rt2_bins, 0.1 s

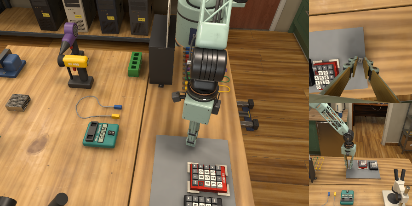R 898 -59 43, 0 0 -100, -98 22 0, 23. Base. Camera 1409 -147 790, -66 -6 -75, -10 100 0

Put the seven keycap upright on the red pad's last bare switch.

0 128 128 128 128 128 128 238 128 128 128
